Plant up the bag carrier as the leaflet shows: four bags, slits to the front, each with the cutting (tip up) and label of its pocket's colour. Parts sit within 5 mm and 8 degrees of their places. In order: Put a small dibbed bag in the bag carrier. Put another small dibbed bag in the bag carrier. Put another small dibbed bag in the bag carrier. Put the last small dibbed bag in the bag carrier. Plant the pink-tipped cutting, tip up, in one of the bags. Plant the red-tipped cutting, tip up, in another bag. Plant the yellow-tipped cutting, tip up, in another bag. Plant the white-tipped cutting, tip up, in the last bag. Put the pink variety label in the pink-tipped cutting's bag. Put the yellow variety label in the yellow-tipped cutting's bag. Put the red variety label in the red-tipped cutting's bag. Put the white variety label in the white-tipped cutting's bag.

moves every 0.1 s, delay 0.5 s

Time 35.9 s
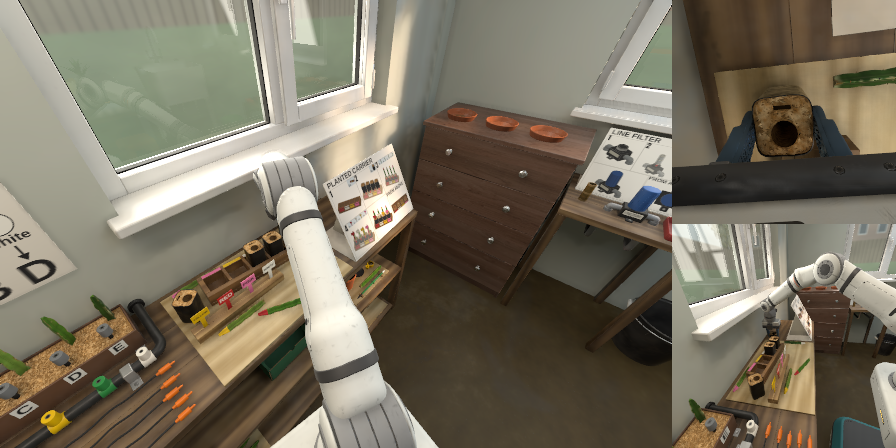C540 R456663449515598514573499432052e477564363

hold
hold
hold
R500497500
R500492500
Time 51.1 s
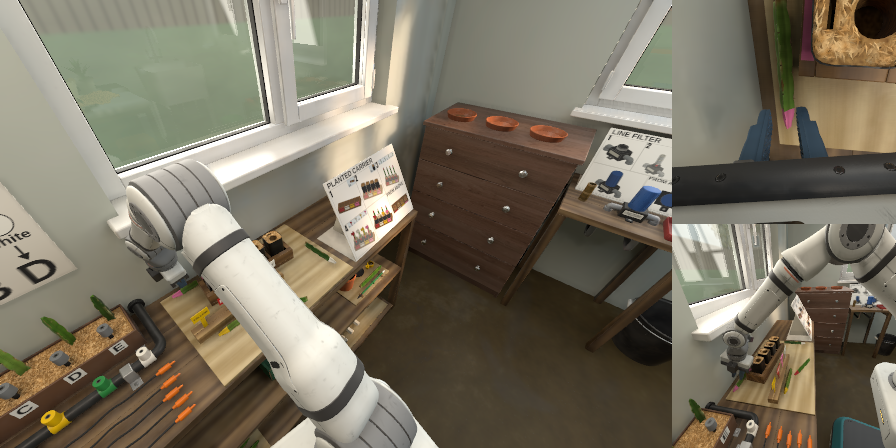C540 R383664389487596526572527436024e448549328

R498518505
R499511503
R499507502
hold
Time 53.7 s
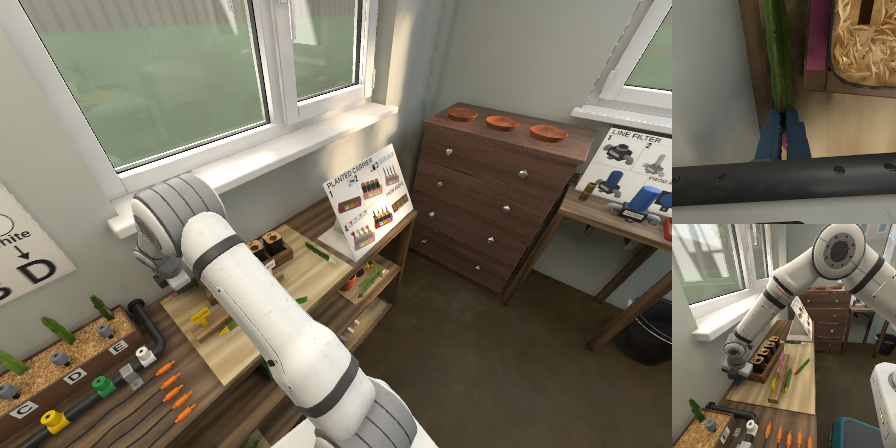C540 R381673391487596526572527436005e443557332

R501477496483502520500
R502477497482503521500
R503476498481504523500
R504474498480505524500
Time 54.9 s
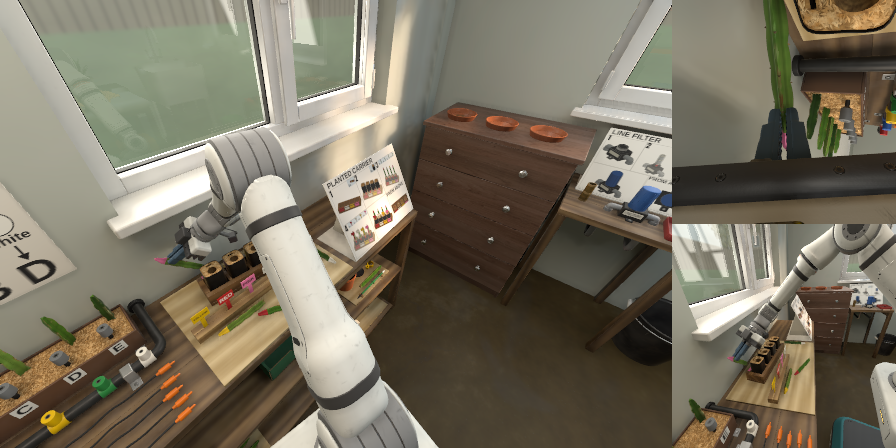C540 R385639388420558482540528413005e468543339

R538478504490508507500
R540488504495504503500
R531501504
R518511502499499502500
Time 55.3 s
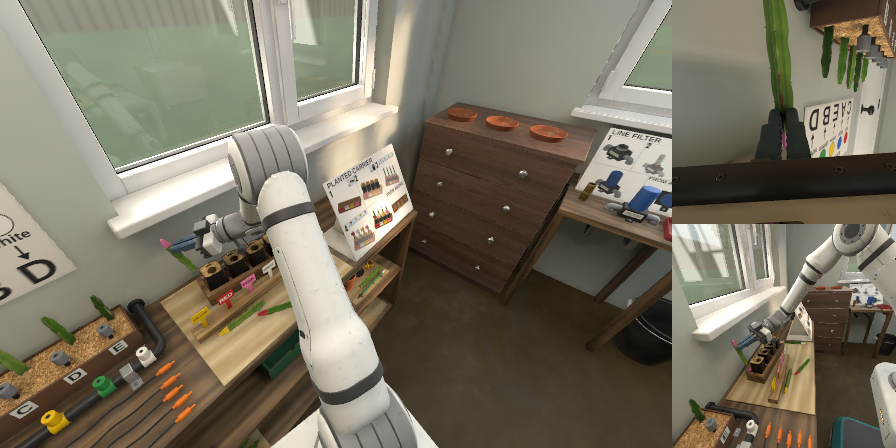C540 R391627389404523483520511403005e474543344

R507513501
R502510501
hold
hold
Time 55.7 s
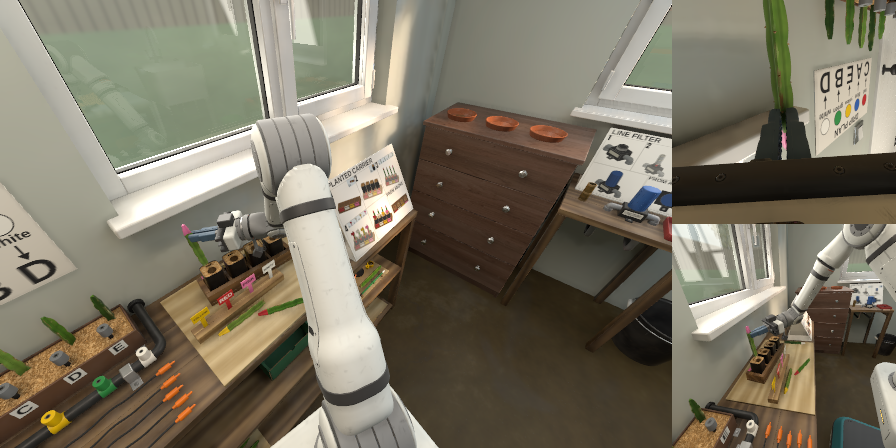C540 R406620391401512492508500400005e483539343

hold
hold
R500501499501499500500
R500503499501497500500
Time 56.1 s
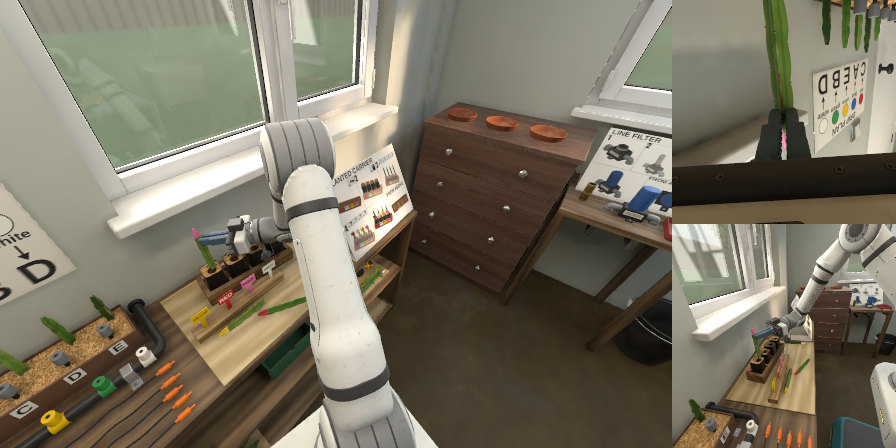C540 R409624391401510490510500400005e484541346

R500504499500497500500
R500505500
R500505499
R500505500
R500505500
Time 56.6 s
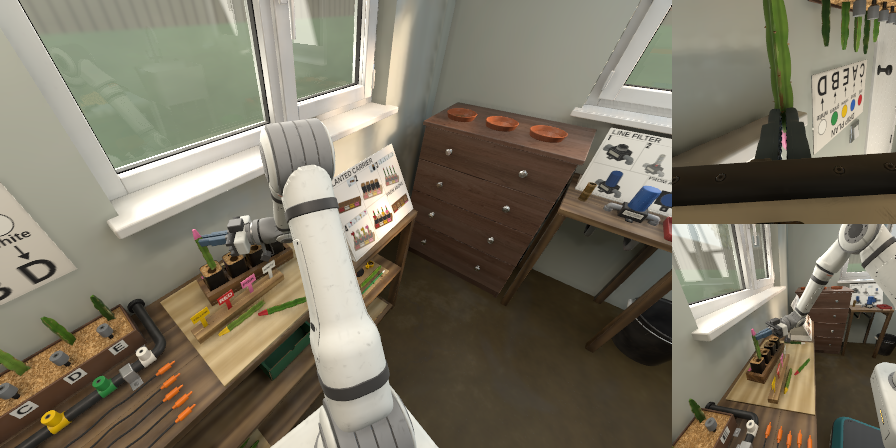C540 R409624391401510490510500401005e484542346

R500499500
hold
hold
hold
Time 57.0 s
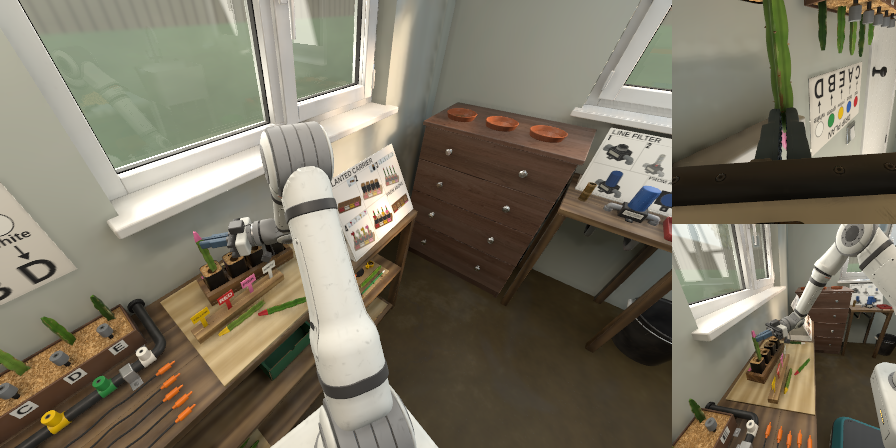C540 R409626391401510487513500401005e484543348

hold
hold
hold
R501499500
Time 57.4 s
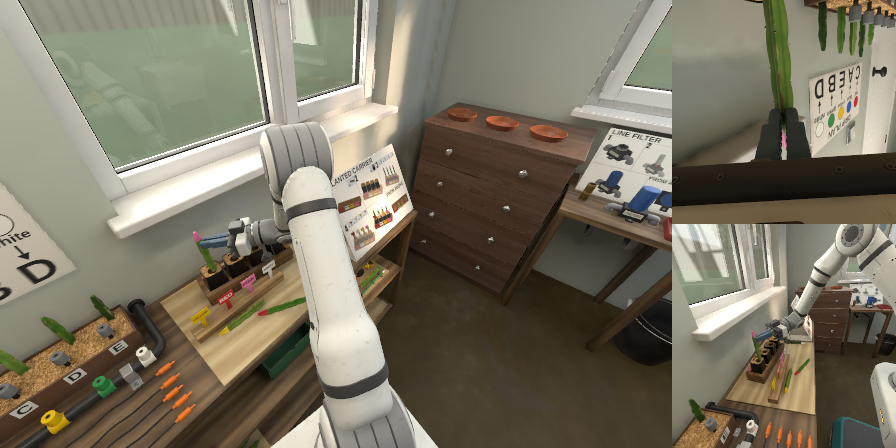C540 R409626391401510487513500401005e484544348

R500497500
R499497499
R498498499500500501500
R498501499
R499503500
R500504500
R500505500
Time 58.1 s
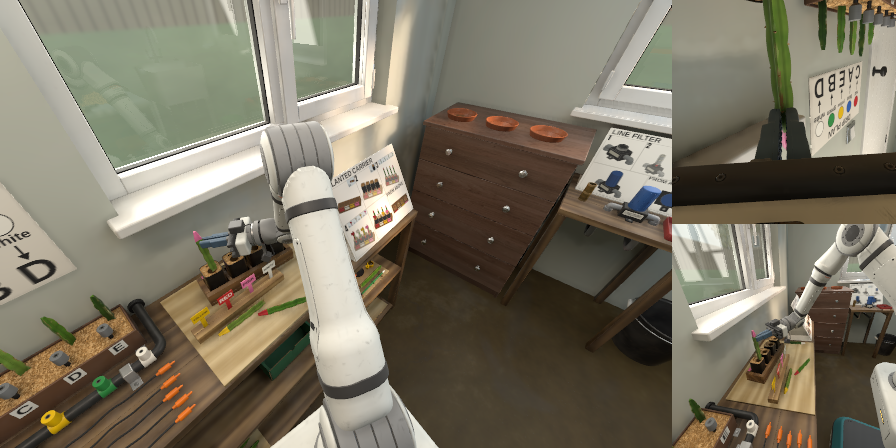C540 R409626391401510487513500401005e484543348

R500505500
R500499500
hold
hold
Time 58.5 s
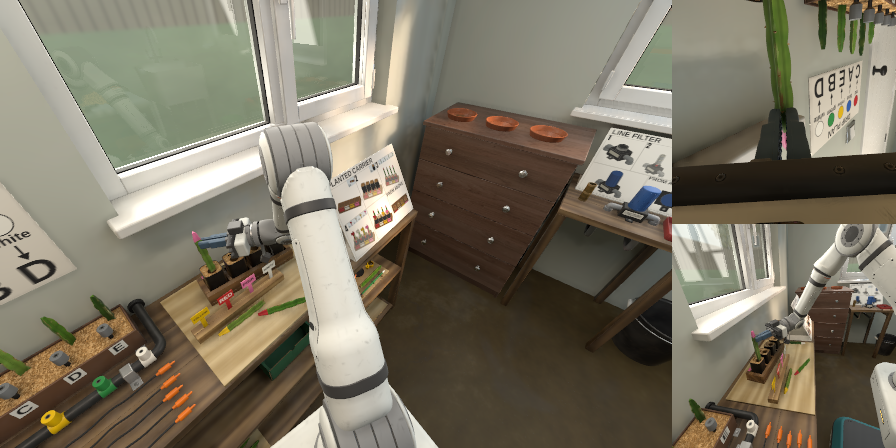C540 R408626391401510487513500401005e483544348

hold
hold
hold
hold
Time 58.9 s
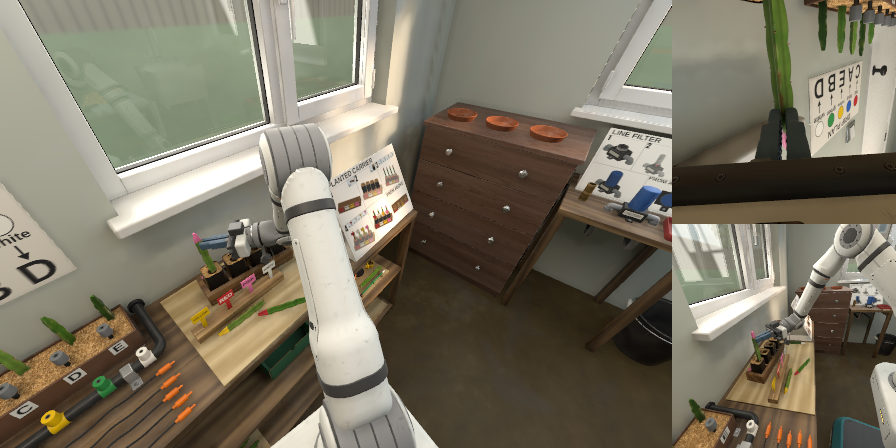C540 R408627391401509487513500401005e483544349

R500498500
R500497500
R499496500500500501500
R498498500
R498501500
R499504500
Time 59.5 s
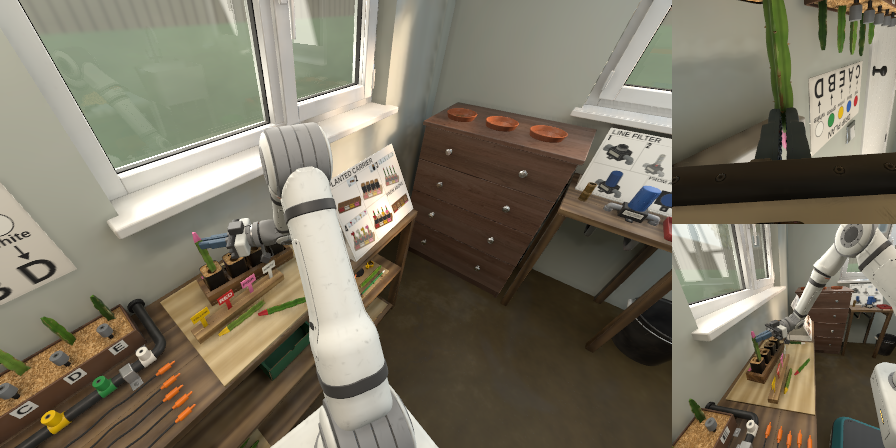C540 R408627391401510487513500401005e483544348

R500505500
R500505500
R500505500
R500504500
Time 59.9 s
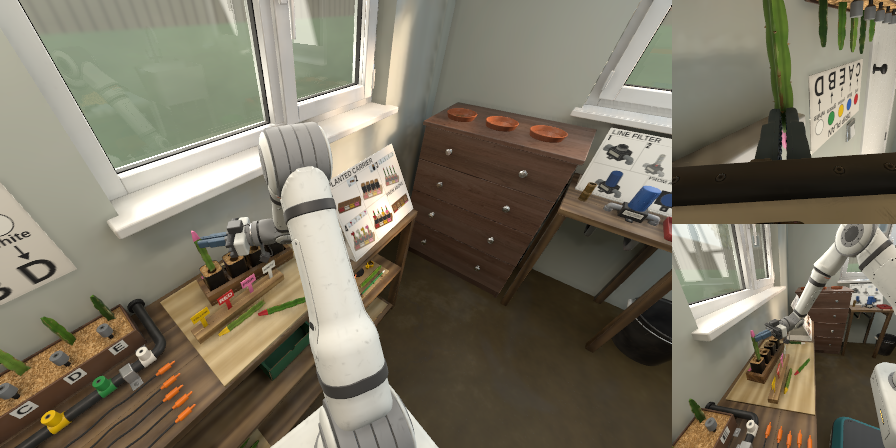C540 R408626391401509487513500401005e483544348

hold
hold
R500507500
R500515500
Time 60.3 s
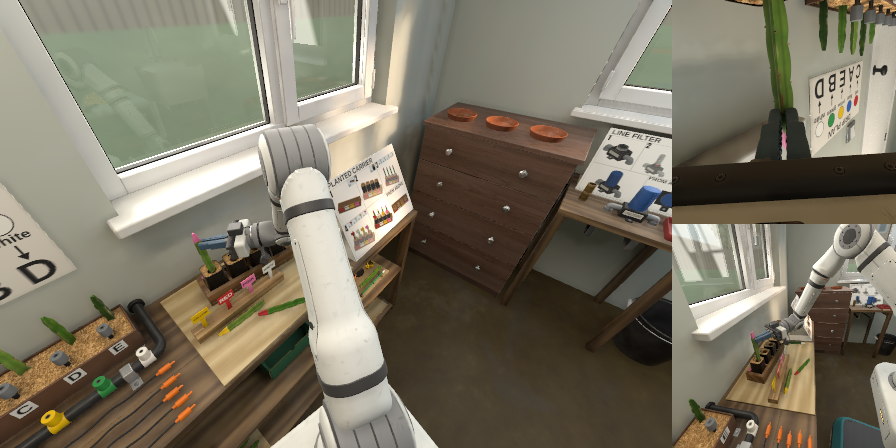C540 R407628391401509487513500401005e483545349

R500523500
R500524500
R501520500
R500513500500500500512
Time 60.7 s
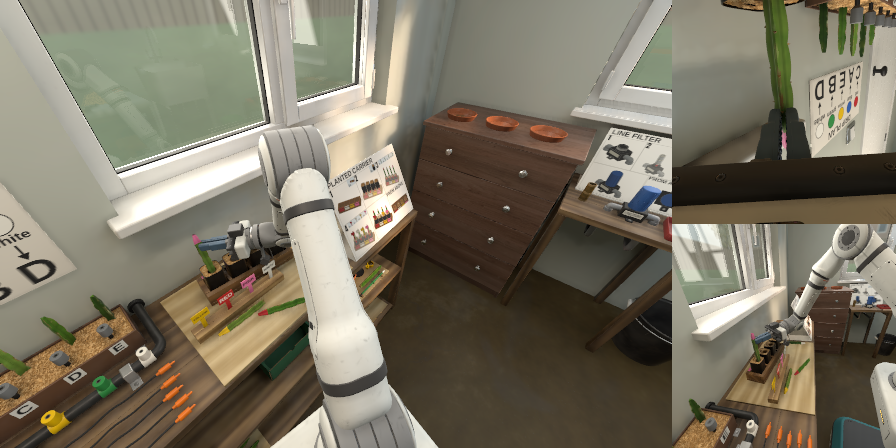C540 R407628391401509487513500401005e482545350

R500506499
R500502499
hold
hold
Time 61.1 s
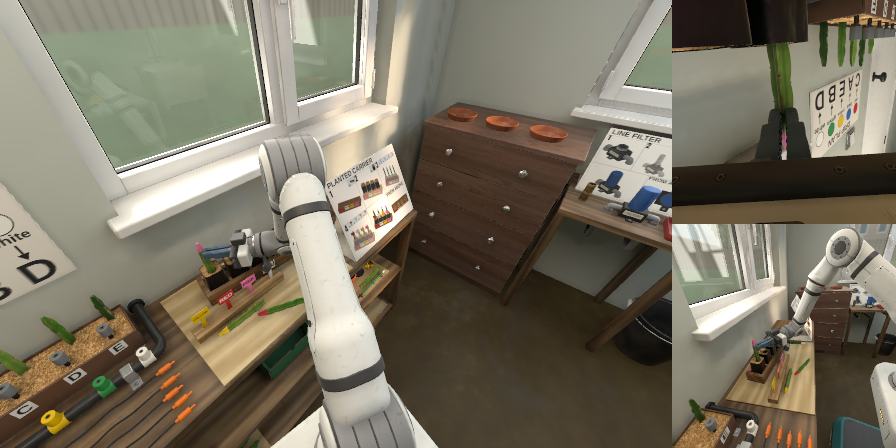C540 R407637391401509487513500401005e481551354

hold
R503499500
R509499501
R520499501501499497500
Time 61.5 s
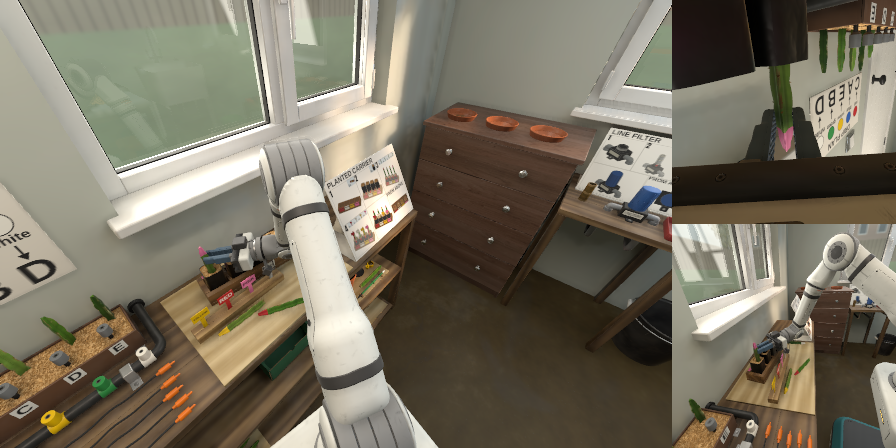C540 R407640391401508488513500401017e480553356

R529499500502499493508
R533502496504498484500
R532506491507497475500
R528509488509496469500
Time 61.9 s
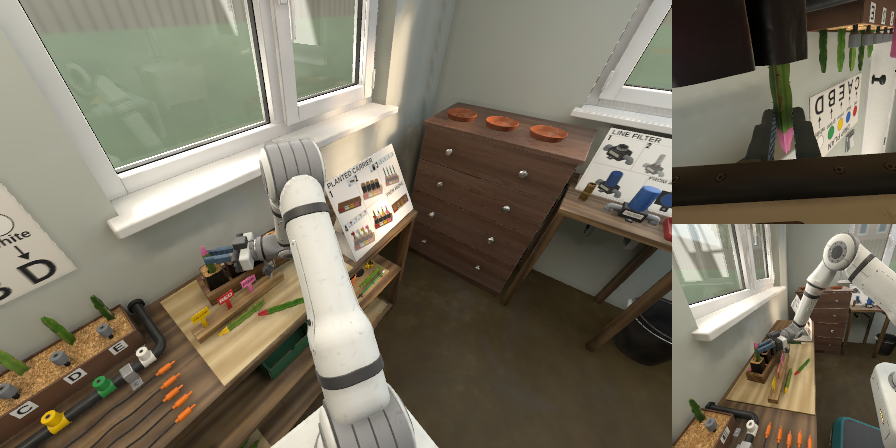C540 R408640391401509488513500401017e480553356

R526510487509496468500
R524511487508497468500
R524511487509497468500
R524512486509496468500
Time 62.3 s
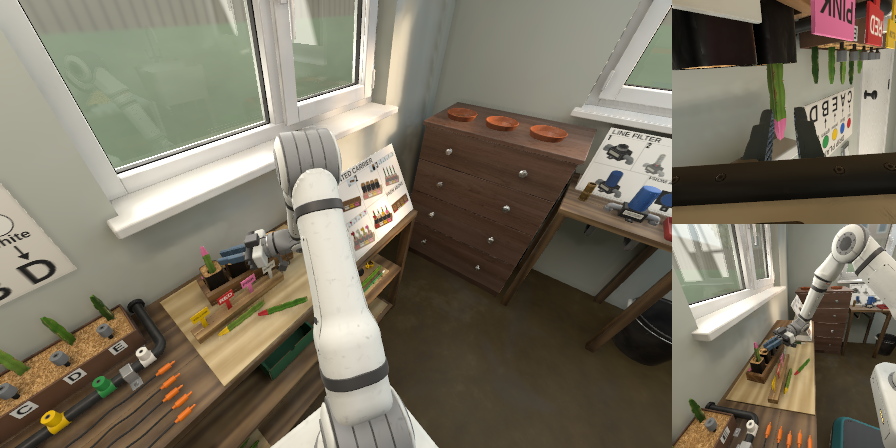C540 R419640390404524486515502401024e487548353

R524512486509496468500
R522512486508497469500
R521511486508497471500
R519512488507497472500
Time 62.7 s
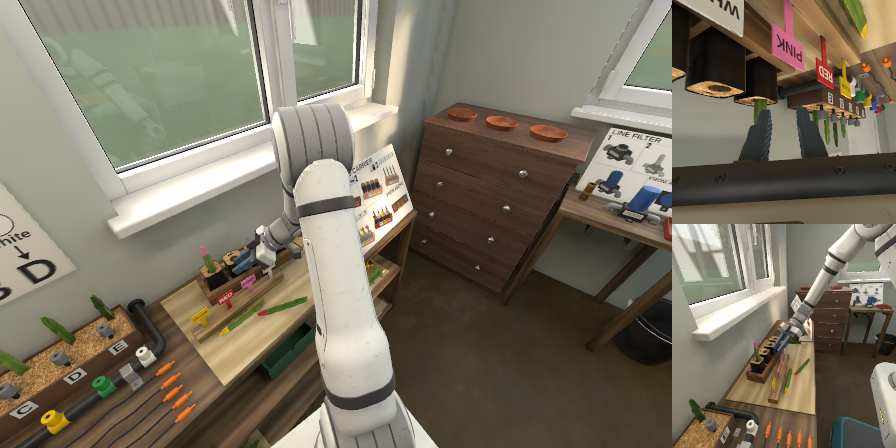C540 R430645384425564487521505402025e490534339

R519513489507497473500
R518514490507497473500
R518515490507497473500
R517519492506497476500
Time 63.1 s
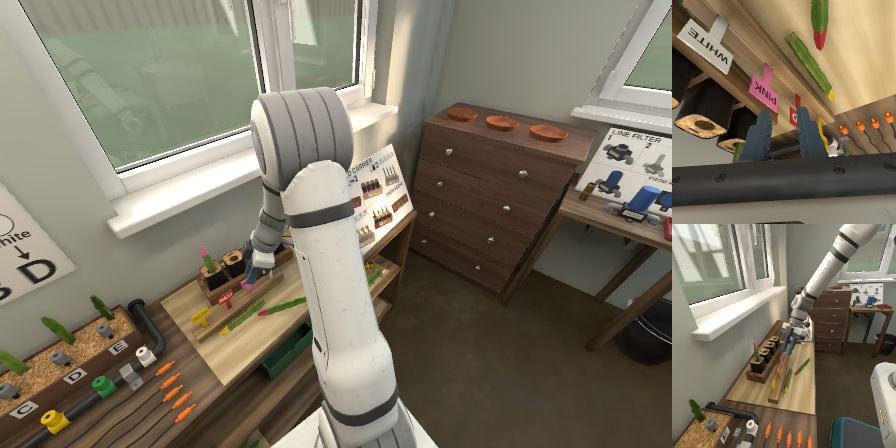C540 R440650378460591493528505404025e489527327

R515522494505498481500
R511518497503499488500
R506512498502499494500
hold
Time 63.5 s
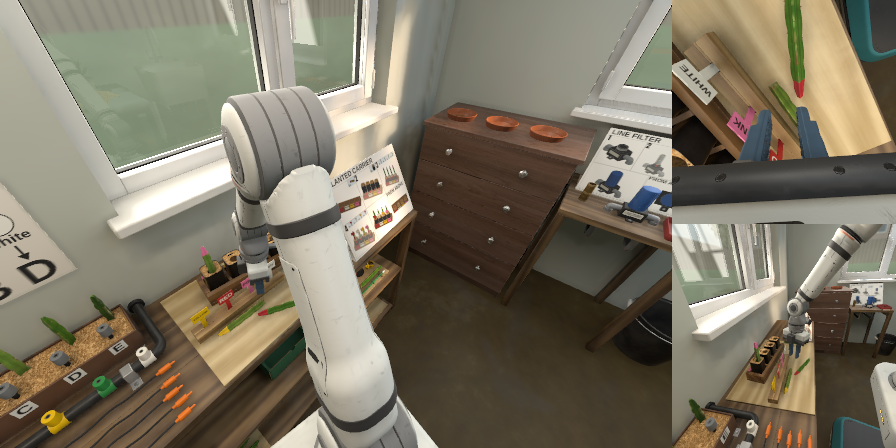C540 R447655374496600501534502406025e483526322

R500502499500500500500
hold
R500500500
hold
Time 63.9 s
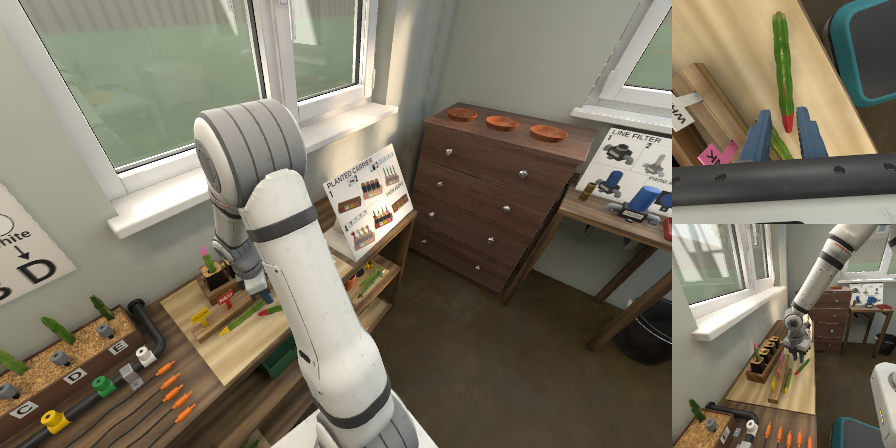C540 R453662372519598507537499407025e476529323

R502504500
R503509501
R504517501
R505522502
R505522502
R504517502
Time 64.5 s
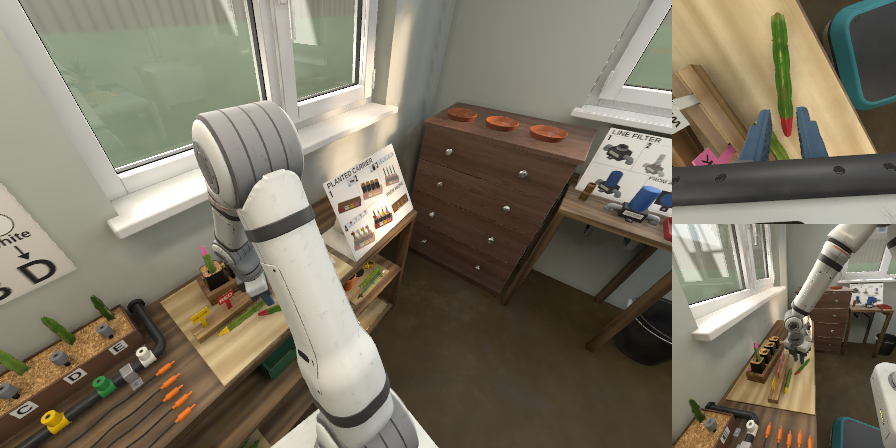C540 R453663372520598507537499407025e474530324

R502511501
R501507500
R500504500
hold
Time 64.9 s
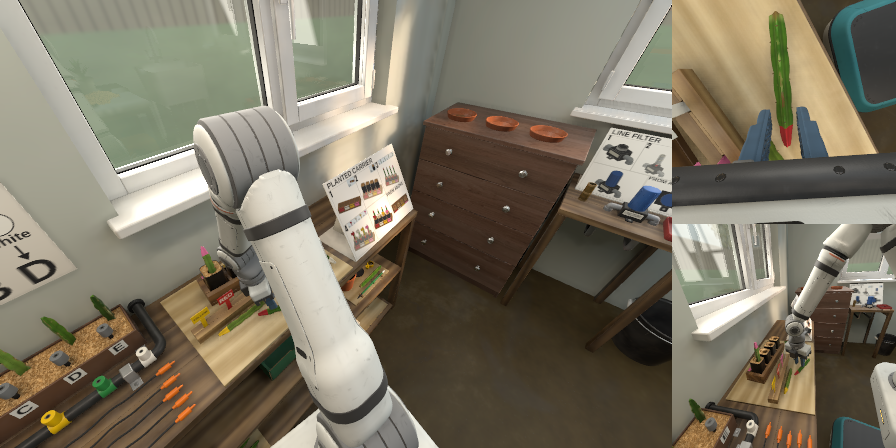C540 R454669372520598507537499407025e472533328

hold
hold
R500499500500500500476
hold
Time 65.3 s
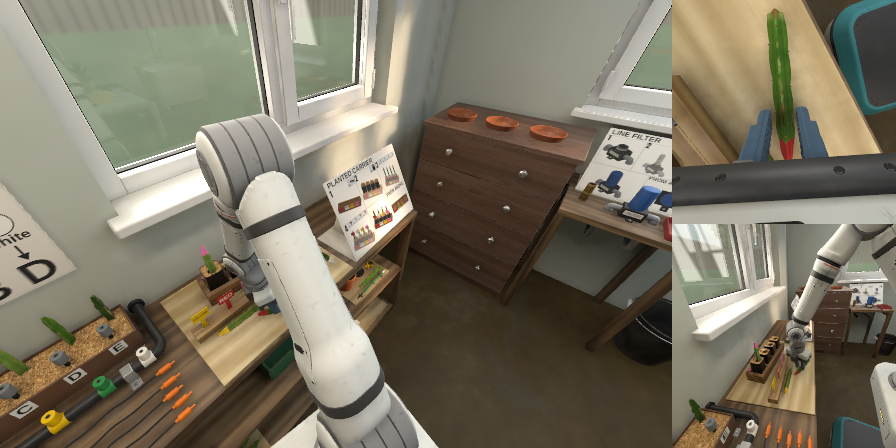C540 R456675373520598507537499407025e471536332

hold
hold
hold
hold
hold
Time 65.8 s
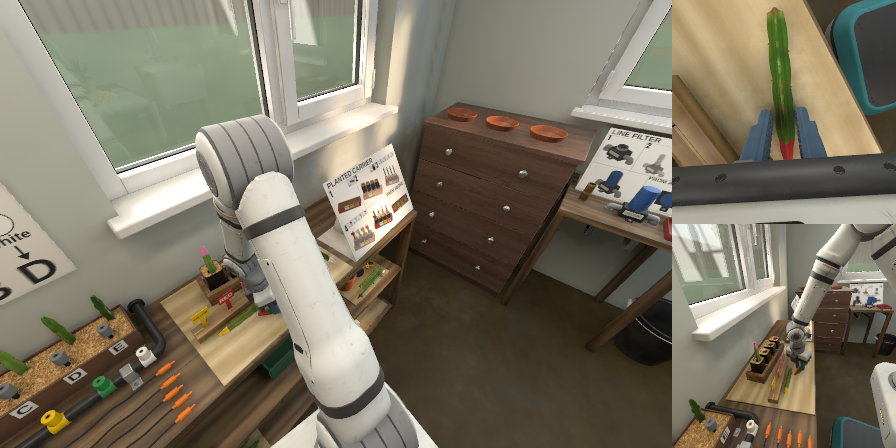C540 R456675373520598507537499407023e470536332

hold
R501498500
R500493500
R499482501502503504500
R497472502505506508500
R496466503508512514500
R494466505509517519500
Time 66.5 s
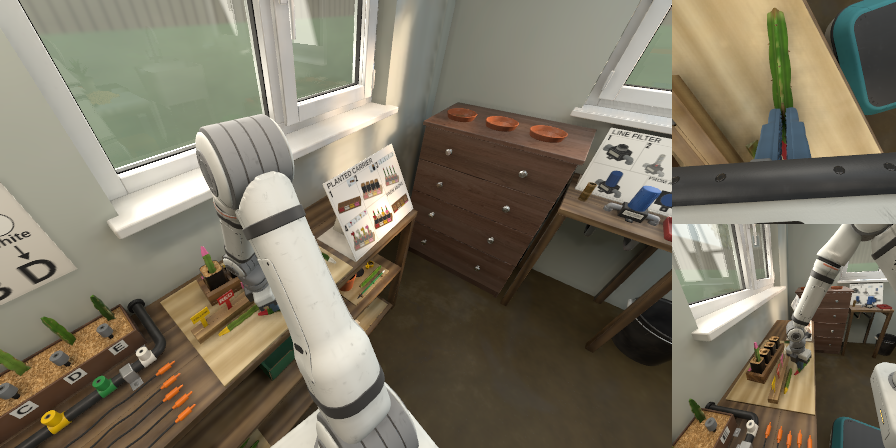C540 R456675373520598507537499407005e471536332

R493468507509520522500
R493471508509521522500
R493473509510522521500
R493474511511523521500
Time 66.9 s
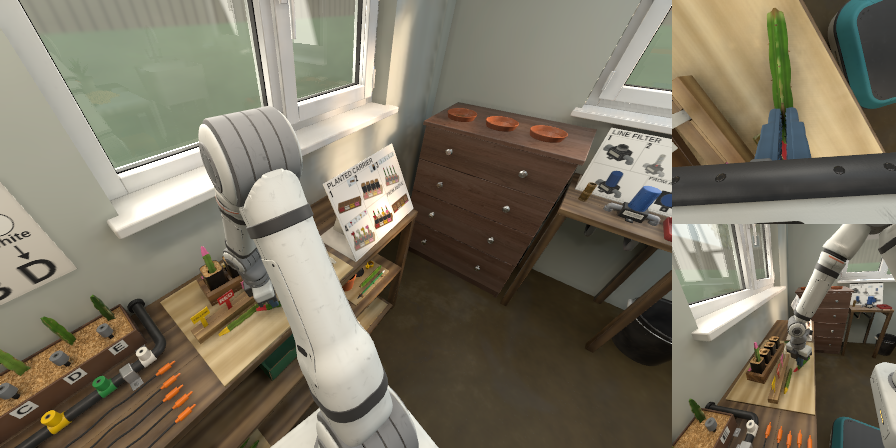C540 R455670373517598508534502406005e475532327

R492474512511523521500
R492474514511522521500
R492474515510522521500
R492474517510522522500
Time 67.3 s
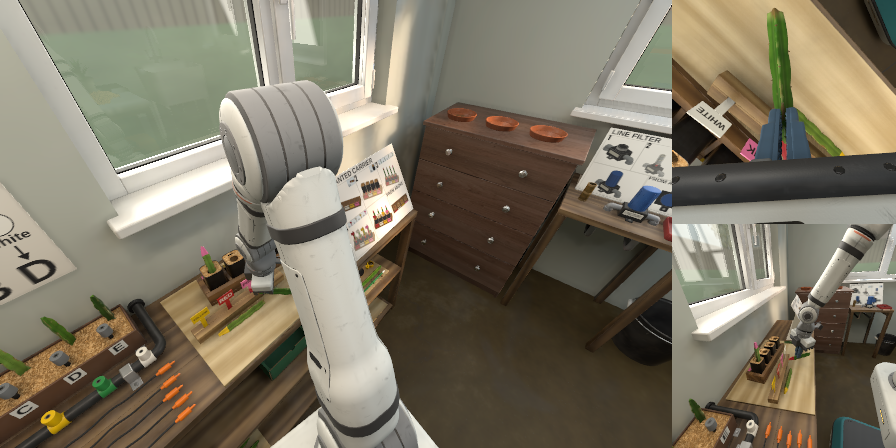C540 R452656376491597522504522403005e486523316

R491474518511521522500
R491475520512521521500
R492477523513522519500
R493479526513523517500
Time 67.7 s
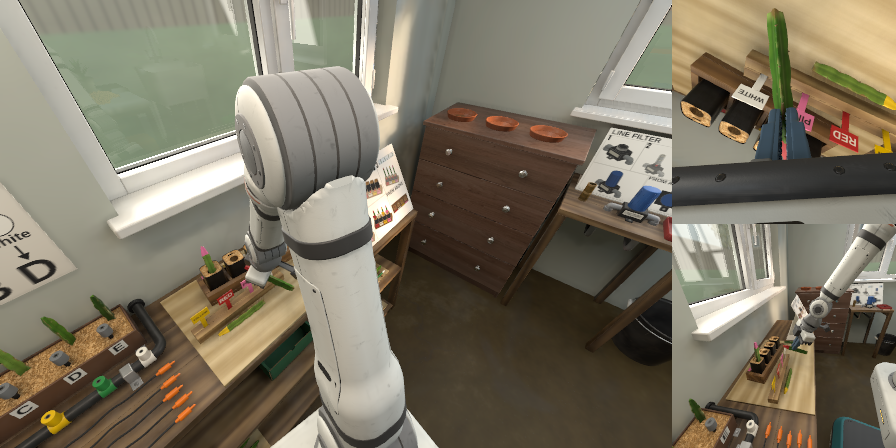C540 R449645381475587543465533412005e492519308

R494481528513524516500
R495483529514525514500
R497486529514526512500
R498489530514527511500
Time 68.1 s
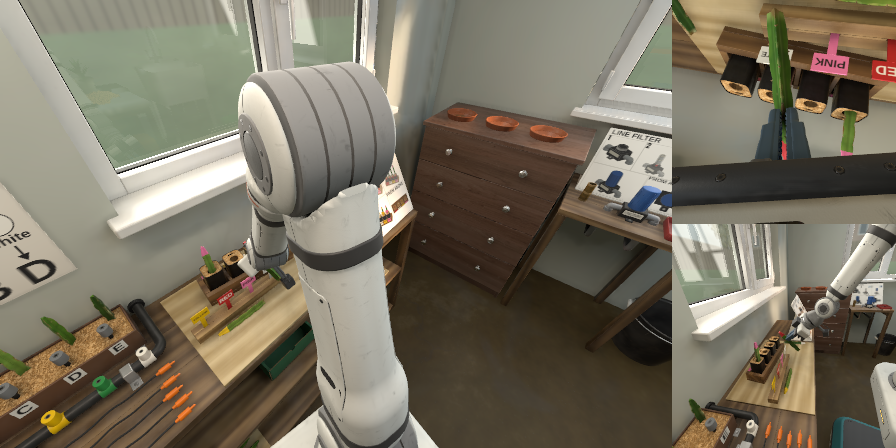C540 R446635388467569564431529434004e494518304

R501493531514527510500
R503498531513527509500
R505503531511526508500
R506506530510523506500
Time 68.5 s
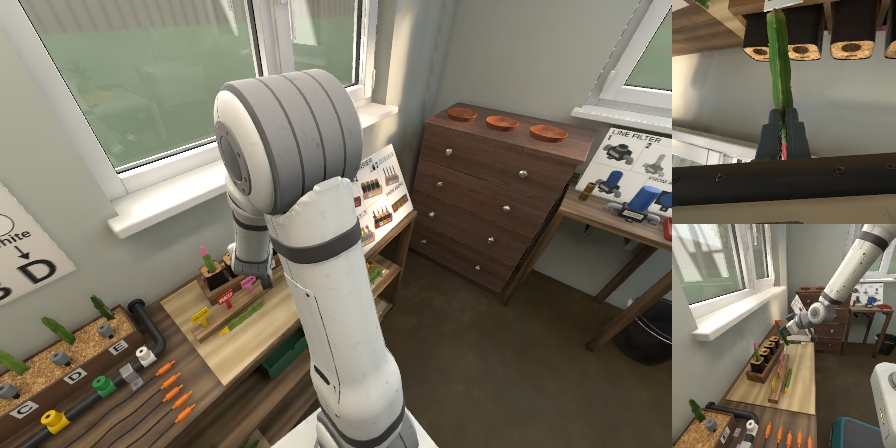C540 R444627398477551583410521461004e487520309

R507508527507516504500
R507508521504510502500
R505505514
R502504507
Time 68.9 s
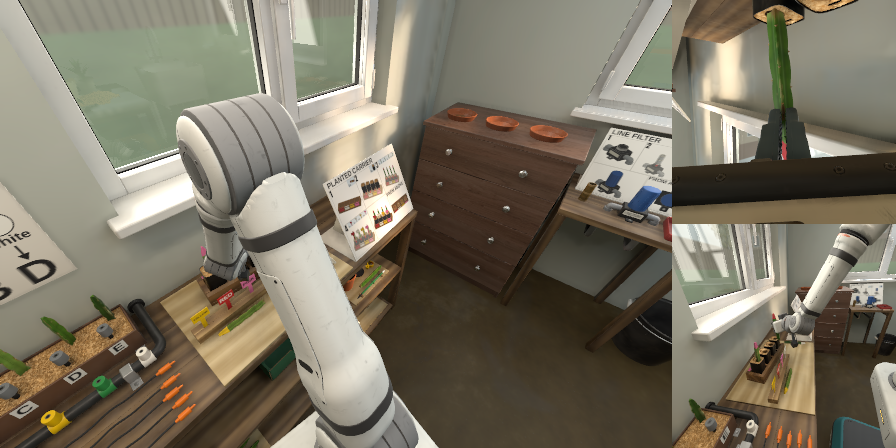C540 R444624412508530595401510506004e473528318

R501502503500500500500
hold
hold
hold
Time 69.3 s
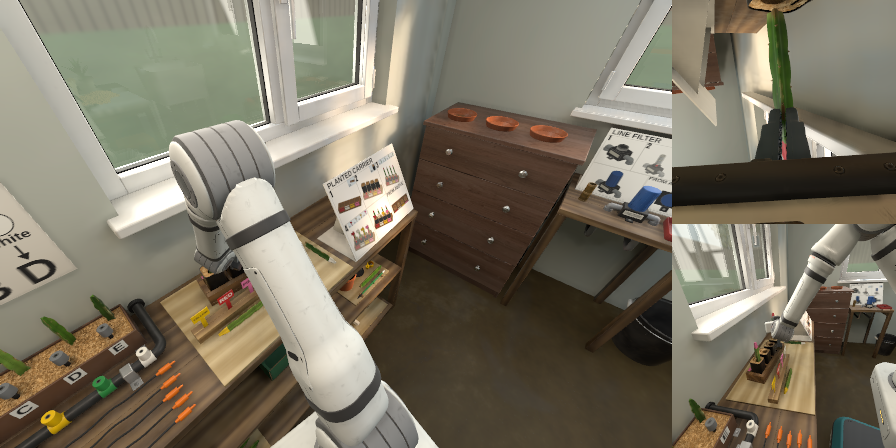C540 R447626423531521593405502531004e465537329

R500500499
R500502499
R500504499
R500505500
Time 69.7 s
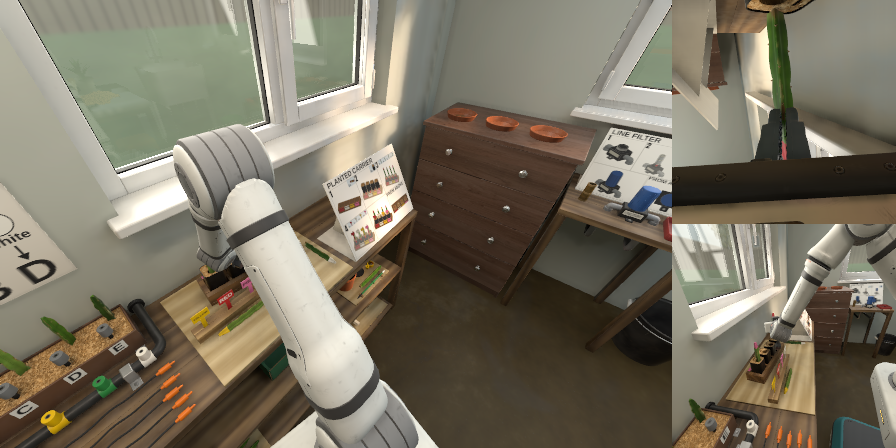C540 R447628425532521592405501532004e464539330

R500505500
R500505500
R500505500
R500504500
R500503500
hold
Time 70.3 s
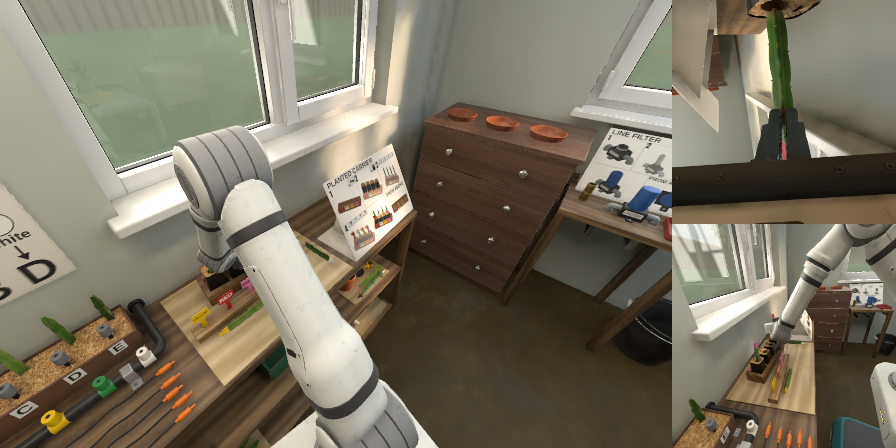C540 R447629425532521592405501532004e463540331

hold
hold
R500507499
R500515499
